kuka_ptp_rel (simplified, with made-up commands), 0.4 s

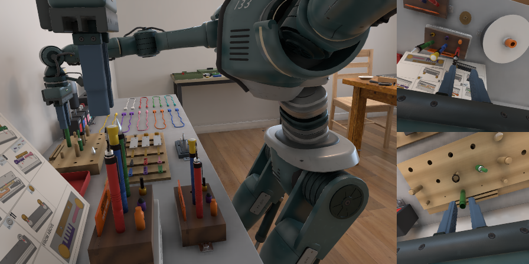R joints 85 30 -89 55 -93 86 -153, 606 -265 112, 0 -1 -100, 4 100 -1, 23. L joints 126 75 -106 112 -74 103 -142, 379 358 291, 1 -2 -100, 0 100 -2, 27. Torso joints 391. Base. Camera 320 699 354, -14 -94 -30, -99 16 -5

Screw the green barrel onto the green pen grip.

R: PTP_REL {A1 -1.58, A2 -0.36, A3 -0.29, A4 -0.75, A5 -0.45, A6 -1.69, A7 -0.31}
